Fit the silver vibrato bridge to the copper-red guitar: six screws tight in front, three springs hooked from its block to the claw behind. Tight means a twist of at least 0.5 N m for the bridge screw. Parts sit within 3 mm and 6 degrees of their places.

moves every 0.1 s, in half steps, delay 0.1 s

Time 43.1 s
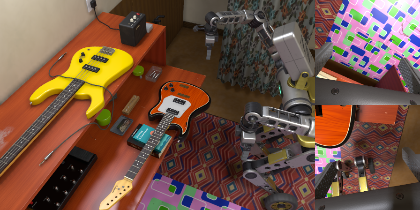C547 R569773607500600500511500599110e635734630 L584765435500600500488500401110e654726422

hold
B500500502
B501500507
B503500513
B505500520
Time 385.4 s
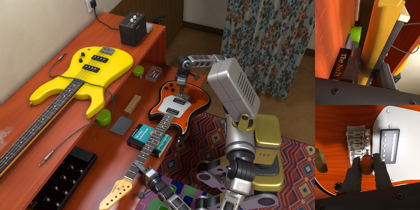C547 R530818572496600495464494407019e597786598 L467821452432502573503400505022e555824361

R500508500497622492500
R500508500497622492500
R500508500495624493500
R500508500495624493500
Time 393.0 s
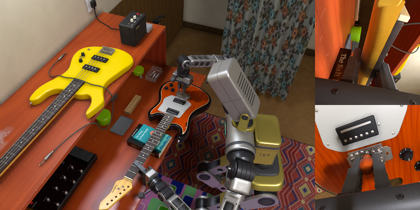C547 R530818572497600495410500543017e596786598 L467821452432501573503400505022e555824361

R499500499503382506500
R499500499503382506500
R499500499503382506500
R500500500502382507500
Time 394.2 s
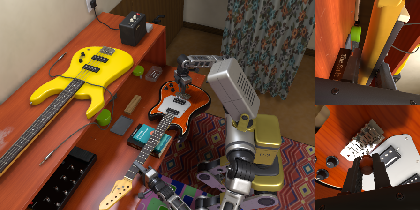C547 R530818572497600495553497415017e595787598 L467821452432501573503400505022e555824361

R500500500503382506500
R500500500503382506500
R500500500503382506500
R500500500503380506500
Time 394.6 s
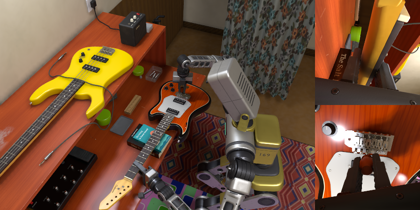C547 R530818572498600495600502500017e596787598 L467821452432501573503400505022e555824361

R500500500503380506500
R500500500502382507500
R500500500503382506500
R500502500503382506500
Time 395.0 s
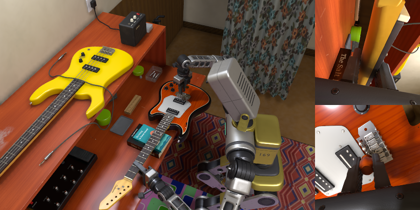C547 R530818572497600495562506578017e596787598 L467821452432501573503400505022e555824361

R500504500503382506500
R500506500503398506500
R499506499501480501500
R499506499498568496500
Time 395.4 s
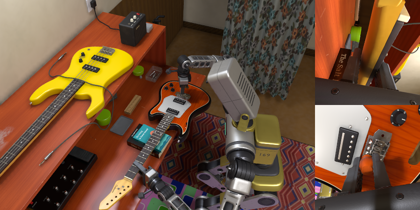C547 R531818572497600495494505600017e596787598 L467821452432501573503400505022e555824361

R499504499497610494500
R499504499497622494500
R499504499495624493500
R497504500497624492500
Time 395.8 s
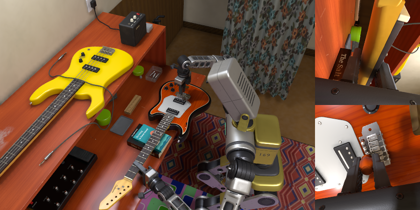C547 R530819572497600495565506576017e596787598 L467821452432501573503400505022e555824361

R497504500498624493500
R499504501498622493500
R499504501498622493500
R499504501498624493500
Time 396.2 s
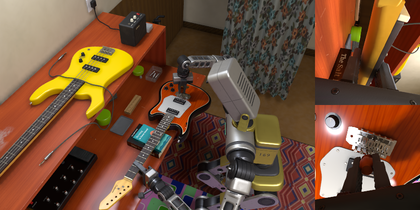C547 R530819572497600495600503508017e596787598 L467821452432502573503400505022e555824361

R499504501498624493500
R499504501497624492500
R499504501497624492500
R499504501497624492500
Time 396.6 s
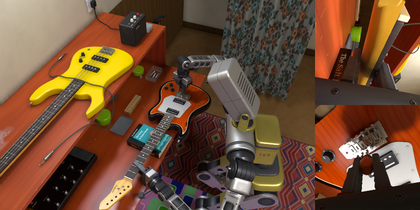C547 R530819572497600494560498420017e597786598 L467821452432502573503400505022e555824361

R500504500497624492500
R500504500497624492500
R500504500497622492500
R501504501497622492500
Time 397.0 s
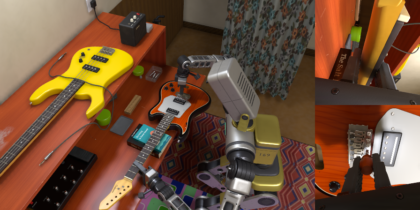C547 R530819572496600495474494404017e597786598 L467821452432502573503400505022e555824361

R501504501497622492500
R500504500495622490500
R500504500495622490500
R500504500495624493500
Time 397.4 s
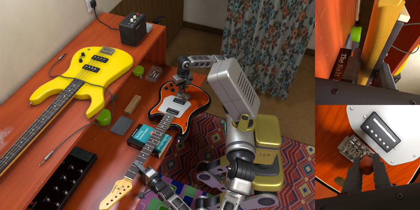C547 R530819572497600495409495459017e597786598 L467821452432502573503400505022e555824361

R500504500495624493500
R500504500495622493500
R500504500495622493500
R500504500495614493500
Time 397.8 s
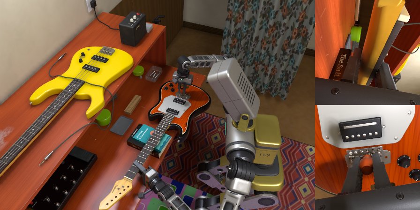C547 R530819572497600496411499546017e597786598 L467821452432502573503400505022e555824361

R500504500497574494500
hold
R500504500499508499500
hold
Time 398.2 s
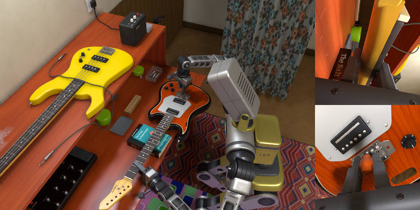C547 R530819572497600495438502579017e597786598 L467821452432502573503400505022e555824361

hold
R500498500501452501500
R500494500502402504500
R497494500503382506500
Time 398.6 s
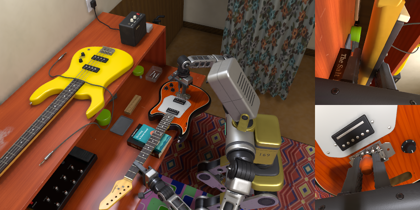C547 R531819572497600496428501570017e597786598 L467821452432501573503400505022e555824361

R497496500503382506500
R500500500503382506500
R500500500503382506500
R499500499503382506500
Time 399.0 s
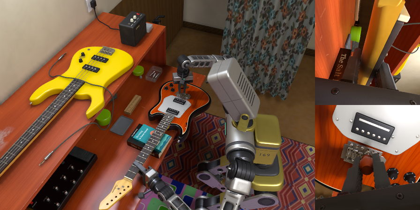C547 R530818572497600495403496477017e596786598 L467821452432501573503400505022e555824361

R497500500502382507500
R499500501502382507500
R500500500503380506500
R499500499503380506500
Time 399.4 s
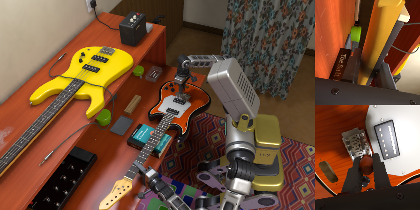C547 R530818572497600495447494416017e596786598 L467821452432501573503400505022e555824361

R499500499503382506500
R500500500503382506500
R500500500503382506500
R500500500502382507500
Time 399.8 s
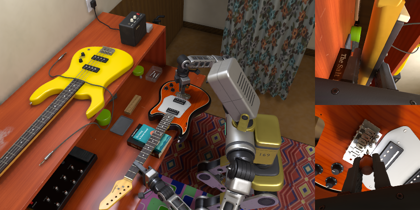C547 R530818572498600495544497410017e595787598 L467821452432501573503400505022e555824361

R499500499502380507500
R499500499503380506500
R500500500503382506500
R500500500503382506500
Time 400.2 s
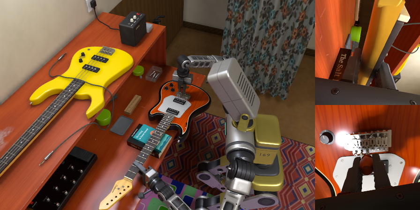C547 R530818572497600495598501478017e595787598 L467821452432501573503400505022e555824361

R500500500503382506500
R500500500503382506500
R500500500503382506500
R500500500503380506500
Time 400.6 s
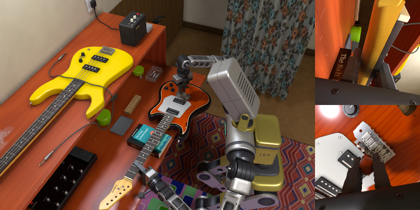C547 R530818572497600495578505562017e596787598 L467821452432501573503400505022e555824361

R500502500503380506500
R500504500503382506500
R500506500503398506500
R500506500501480501500
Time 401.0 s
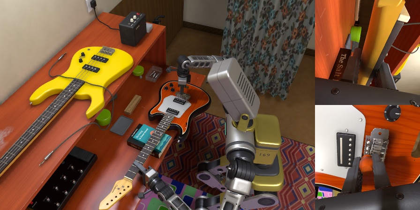C547 R530818572497600495502505600017e596787598 L467821452432501573503400505022e555824361

R499506499498570496500
R499504499497610494500
R499504499497620494500
R499504499497622494500
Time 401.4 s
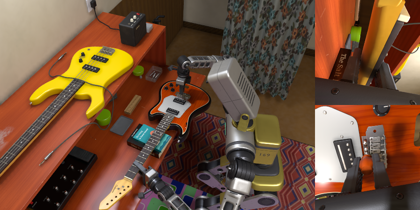C547 R530819572497600495546505588017e596787598 L467821452432501573503400505022e555824361

R499504499497624494500
R499504499497624494500
R497504500497622494500
R497504500498622493500
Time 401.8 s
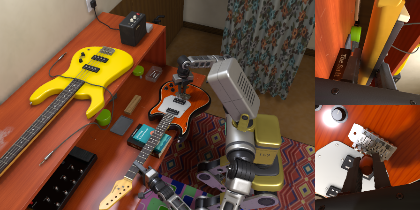C547 R530819572497600495598504519017e597786598 L467821452432501573503400505022e555824361

R497504500498624493500
R499504501498624493500
R499504501498624493500
R499504501498624493500
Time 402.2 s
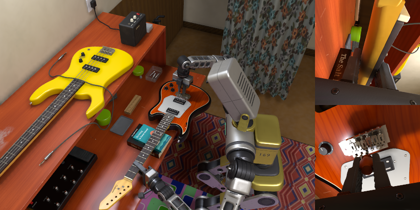C547 R530819572497600495576499435017e596787598 L467821452432502573503400505022e555824361

R499504501498624493500
R499504501497624492500
R499504501497622492500
R500504500497622492500
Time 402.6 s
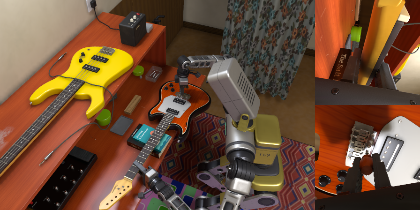C547 R530819572497600495497494400017e597786598 L467821452432502573503400505022e555824361

R500504500497624492500
R500504500497624492500
R501504501497622492500
R501504501497622492500
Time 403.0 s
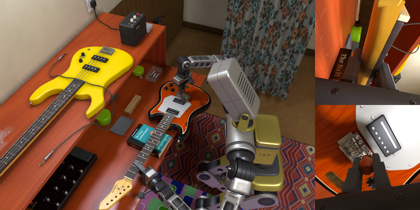C547 R530819572496600495420494441017e597786598 L467821452432502573503400505022e555824361

R500504500497622492500
R500504500497622492500
R500504500497622492500
R500504500495622493500
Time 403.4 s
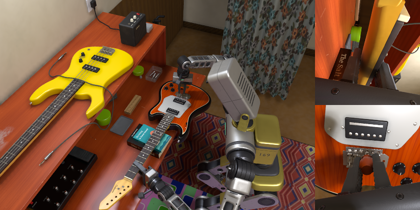C547 R530819572496600496403498525017e597786598 L467821452432502573503400505022e555824361

R500504500495614493500
R500502500497574494500
hold
R500502500499508499500
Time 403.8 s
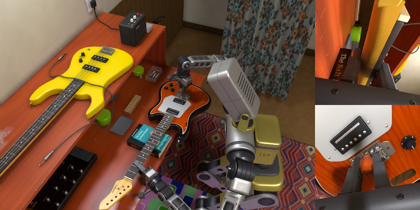C547 R530819572497600496437501577017e597786598 L467821452432502573503400505022e555824361

hold
hold
R500498500500452500500
R500496500502402504500
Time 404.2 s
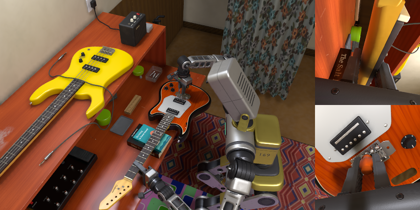C547 R530819572497600495436501576017e597785598 L467821452432502573503400505022e555824361

R499496499503384506500
R499498499503382506500
R497498500503382506500
R500500500502382507500
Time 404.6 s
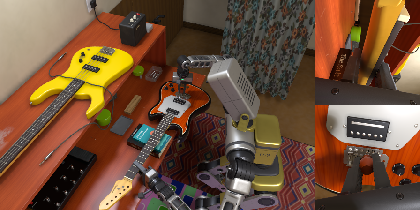C547 R530819572498600495400498500017e596786598 L467821452432501573503400505022e555824361

R500500500502380507500
R500500500505380507500
R499500499505382507500
R499500499503382506500
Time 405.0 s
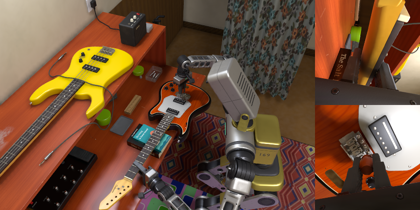C547 R530819572497600495438495422017e596786598 L467821452432501573503400505022e555824361

R499500499503382506500
R500500500503382506500
R500500500503380506500
R500500500503380506500
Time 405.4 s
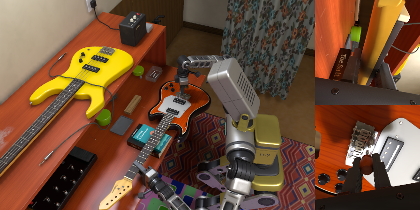C547 R530819572497600495511496401017e596787598 L467821452432501573503400505022e555824361

R500502500503382506500
R500500500503382506500
R500500500503382506500
R499500499503382506500
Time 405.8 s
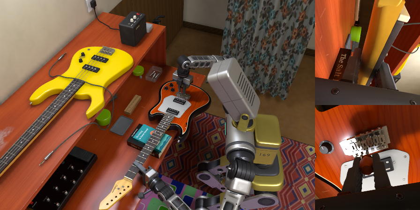C547 R530819572497600495590501457017e596787598 L467821452432501573503400505022e555824361

R499500499503380506500
R499500501503380506500
R499500501503382506500
R500500500503382506500
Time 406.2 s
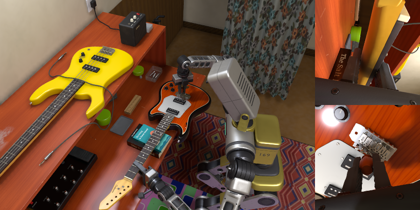C547 R530819572497600495594504533017e596787598 L467821452432501573503400505022e555824361

R500500500503382506500
R500500500503382506500
R500504500503380506500
R500508500502396504500
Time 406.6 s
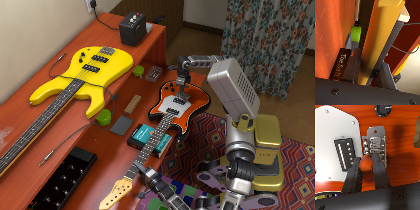C547 R530819572497600495523506597017e596787598 L467821452432501573503400505022e555824361

R500506500500480500500
R499506499498570496500
R499506499498612493500
R499506499498622493500
